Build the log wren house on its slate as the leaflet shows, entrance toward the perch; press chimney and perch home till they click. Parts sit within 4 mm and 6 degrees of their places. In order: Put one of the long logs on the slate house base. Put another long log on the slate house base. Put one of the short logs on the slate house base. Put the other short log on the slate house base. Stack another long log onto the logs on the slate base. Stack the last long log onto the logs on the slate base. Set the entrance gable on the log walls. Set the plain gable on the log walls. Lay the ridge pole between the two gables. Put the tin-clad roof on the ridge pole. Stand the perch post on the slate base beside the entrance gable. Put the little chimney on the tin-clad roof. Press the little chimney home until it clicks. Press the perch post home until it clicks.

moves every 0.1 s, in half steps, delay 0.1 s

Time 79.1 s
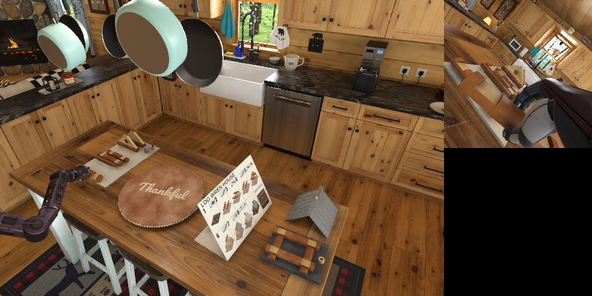C535 R313748539509593536521463590031t513518604i520561605m505561605r492534548l482534543e313731437

B436471525
R502506505 B434471525
B433470526
B435471525
B437472524
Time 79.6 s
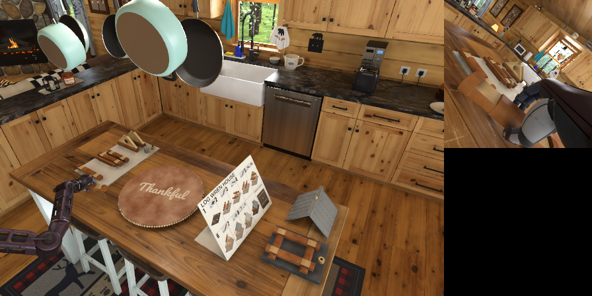C535 R325748520505593537513462592031t513518604i520561605m505561605r492534548l482534543e335731418

B439473524
B442474523
B446475521
B450477519
B456479517
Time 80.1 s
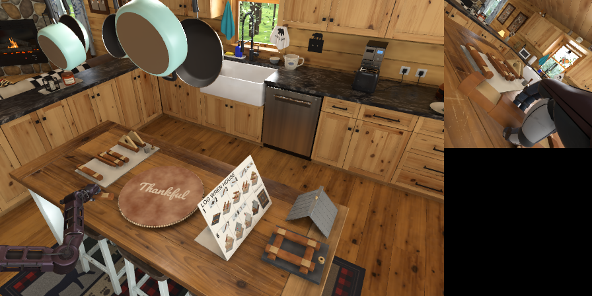C535 R337749506502593537505463593031t513518604i520561605m505561605r492534548l482534543e352731406

B462482515
B467485513
B473489510
B479492508
B487495505
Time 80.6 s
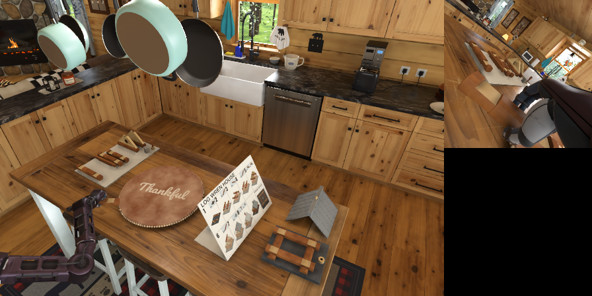C535 R347749496500593537500463593031t513518604i520561605m505561605r492534548l482534543e368732395

hold
B497500501
B495500502
B490498504
B486497505
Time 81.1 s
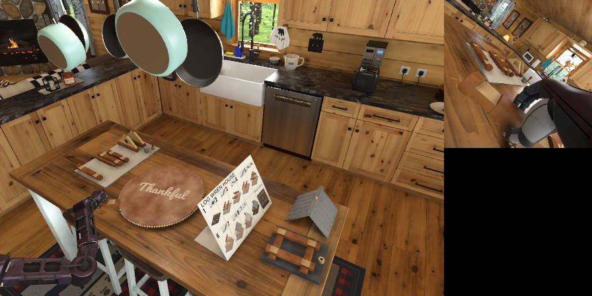C535 R347749494500593537499463593031t513518604i520561605m505561605r492534548l482534543e370732393

B482496507
B478495508
B474494510
B470493511
B466491512
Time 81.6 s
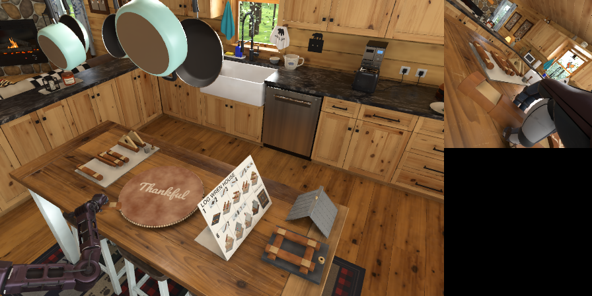C535 R351749488498593537496463593031t513518604i520561605m505561605r492534548l482534543e377732387

B463490514
B460490516
B456489517
B453488517
B449487519
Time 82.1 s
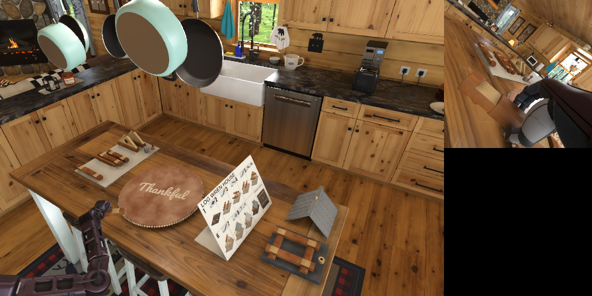C535 R358749477497593537492463592031t513518604i520561605m505561605r492534548l482534543e387732379

B447487520
B444486521
B441485522
B439485523
B437484524
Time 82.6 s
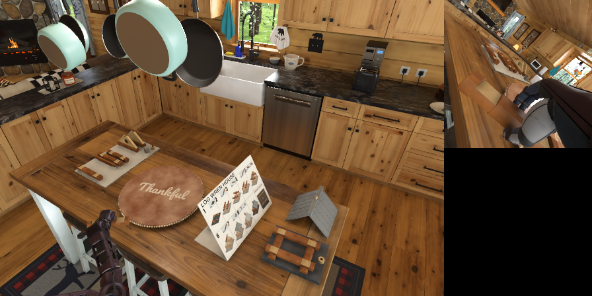C535 R370749460493593537484463591031t513518604i520561605m505561605r492534548l482534543e410732364

B435483524
B433482525
B432483526
B430482527
B429482527
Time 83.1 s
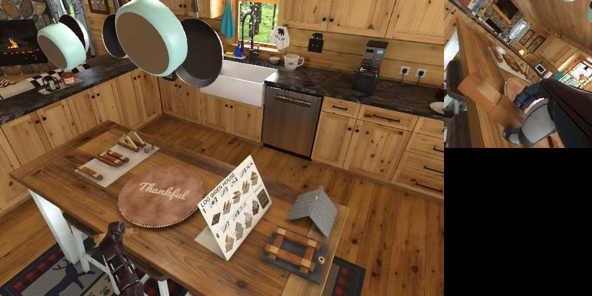C535 R385749443490593536475463590031t513518604i520561605m505561605r492534548l482534543e434732350

B428481527
B428481527
B427481527
B427481527
B428482527
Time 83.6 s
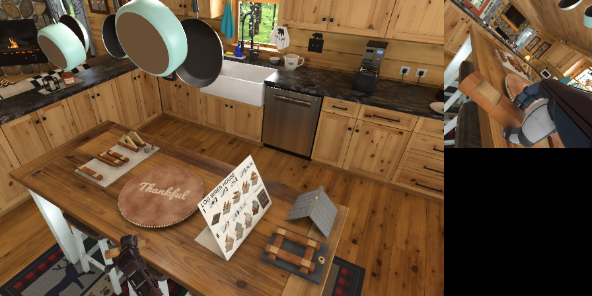C535 R403749426486593535467463587031t513518604i520561605m505561605r492534548l482534543e461732338

B428481527
B429482527
B430482526
B431482526
B432482525
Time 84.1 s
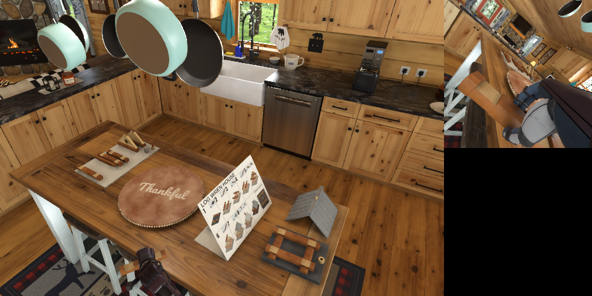C535 R422749410483593533458463583031t513518604i520561605m505561605r492534548l482534543e489732330

B432483526
B434483525
B437484524
B439484523
B441485522
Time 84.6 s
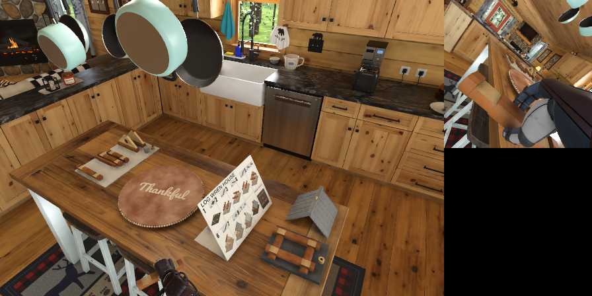C535 R441749398480593531450463578031t513518604i520561605m505561605r492534548l482534543e515732324

B444486521
B448487520
B450487519
B453486519
B455486519
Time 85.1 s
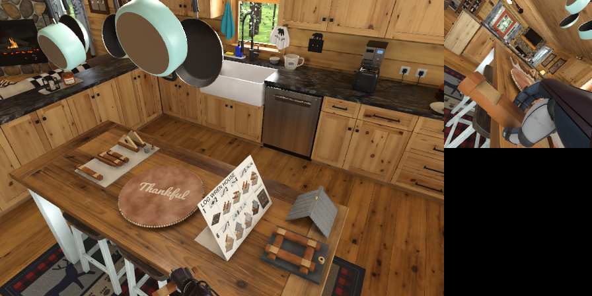C535 R455748388479593530444463574031t513518604i520561605m505561605r492534548l482534543e536732321

B459488516
B462491513
B467493511
B471494511
B474495509
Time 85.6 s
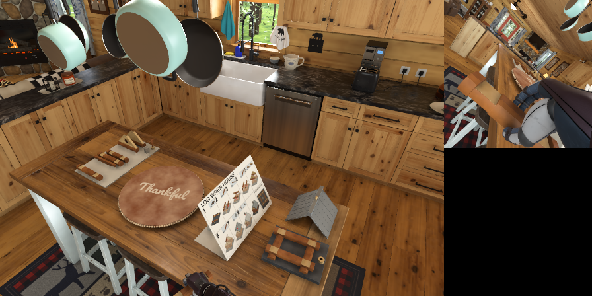C535 R469748384476593529441463571031t513518604i520561605m505561605r492534548l482534543e551732320

B478495507
B482495505
B486496504
B490497503
B494498502
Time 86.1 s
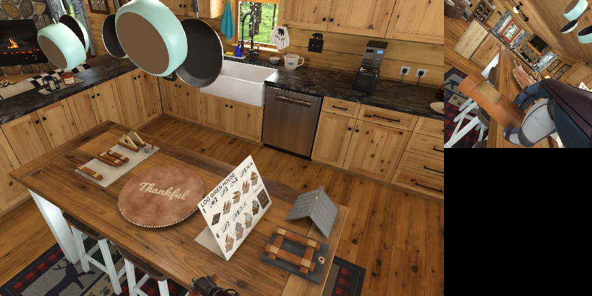C535 R475748381475593528439462570031t513518604i520561605m505561605r492534548l482534543e557731320

hold
hold
hold
hold
hold
